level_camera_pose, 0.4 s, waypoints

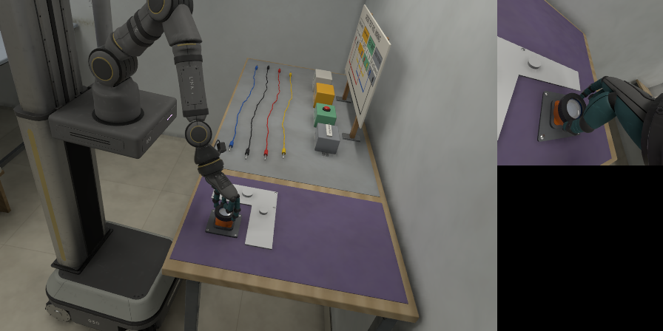R 22 652 692, 0 100 0, 73 0 -69, 34, tips 11 7 105, 13 70 106, 5 37 55. Base. Camera 701, 7 58 81, 99 -13 0
R506663423500600500573500431034t500500500i500500500m500500500 B500500500

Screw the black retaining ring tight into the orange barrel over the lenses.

R506663423500600500488500401019t502516499i501488499m500500499
